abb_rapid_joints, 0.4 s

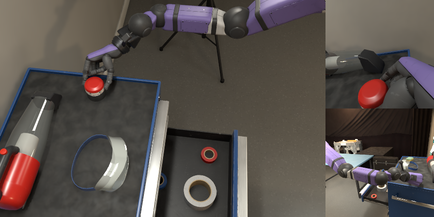R joints 3 45 51 -49 -30 72, 723 201 1006, 6 82 -57, 100 -6 2, 31, tips 17 10 123, 15 80 123, 7 32 70, -8 29 64, -17 31 56. Torso joints 304. Camera 434 792 1848, 6 -53 -85, -99 -12 0
MoveAbsJ [2.7,45.5,50.6,-49.1,-30.5,71.8], vmax, fine, tool0;
g_MoveTo 31.0;
Set_thumb [17.5,10.2,122.7];
Set_index [15.4,80.0,123.1];
Set_middle [6.9,32.5,69.5];
Set_ring [-7.6,29.1,63.7];
Set_little [-17.1,31.5,56.4];
Set_torso [304.1];

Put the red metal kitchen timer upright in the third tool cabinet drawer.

MoveAbsJ [3.0,46.0,49.4,-50.5,-30.5,71.2], vmax, fine, tool0;
g_MoveTo 15.8;
Set_thumb [13.3,40.3,115.7];
Set_index [18.4,47.9,117.3];
Set_middle [6.9,32.1,69.8];
Set_ring [-7.9,28.9,63.0];
Set_little [-16.6,31.2,57.4];
